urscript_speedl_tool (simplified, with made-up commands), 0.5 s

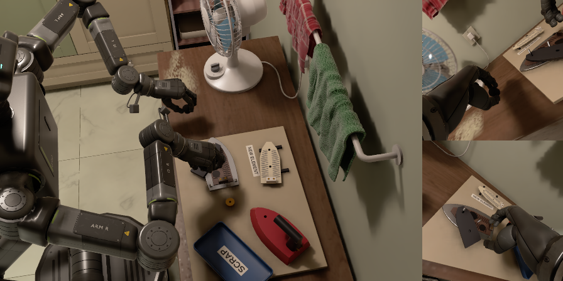R -98 1253 798, 5 100 1, 100 -5 8, 43, tips 15 18 125, 24 76 126, 6 76 126, -10 40 66, -22 39 60. L -162 1271 1029, 37 93 3, -93 37 -5, 20, tips 15 -29 124, 23 -62 126, 6 -65 126, -10 -41 64, -21 -39 58. Camera 1343, -5 82 58, 100 6 0

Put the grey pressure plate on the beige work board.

right: speedl(in_tool([0.055, -0.003, 0.020, -0.13, 0.02, 0.67]), a=5)
right: rq_move(102)
right: set_thumb([0.000, -0.004, 0.000])
right: set_index([0.000, 0.004, 0.000])
right: set_middle([0.000, 0.004, 0.000])
right: set_ring([0.000, 0.000, 0.000])
right: set_little([0.000, 0.000, 0.000])
left: speedl(in_tool([-0.015, 0.002, 0.000, 0.00, 0.06, 0.14]), a=5)
left: rq_move(211)
left: set_thumb([0.000, 0.000, 0.000])
left: set_index([0.000, 0.000, 0.000])
left: set_middle([0.000, 0.000, 0.000])
left: set_ring([0.000, 0.000, 0.000])
left: set_little([0.000, 0.000, 0.000])
